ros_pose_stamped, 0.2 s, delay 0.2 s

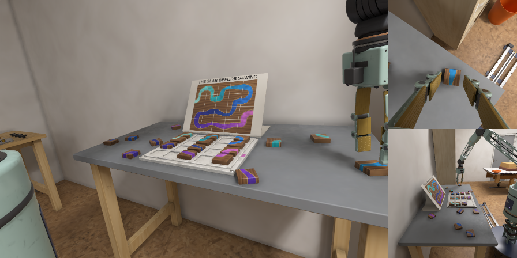R 637 -623 885, 4 -8 -100, -89 -45 0, 66. Base. Camera 20 -489 1102, 82 52 -25, 51 -86 -11
pose: {position: {x: 0.6374, y: -0.6231, z: 0.8848}, orientation: {x: 0.850, y: -0.525, z: 0.037, w: 0.023}}
gripper: {position: 0.0658}
base: {forward: 0.0000, left: 0.0000, turn_left: 0.000}

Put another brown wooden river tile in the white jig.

pose: {position: {x: 0.6373, y: -0.6228, z: 0.8641}, orientation: {x: 0.850, y: -0.525, z: 0.038, w: 0.024}}
